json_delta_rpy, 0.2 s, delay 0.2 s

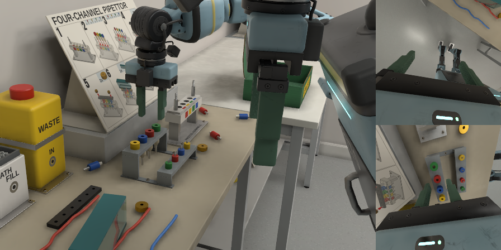R 504 -315 126, -1 -1 -100, -97 25 0, 39. L 291 222 325, 0 0 -100, 0 -100 0, 110. Base. Camera 330 660 502, 8 -92 -38, -99 -10 4

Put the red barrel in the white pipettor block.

{"right": {"position": {"x": -0.2, "y": -0.4, "z": -0.3}, "rotation": {"roll": 0.0, "pitch": 0.2, "yaw": -0.3}}}
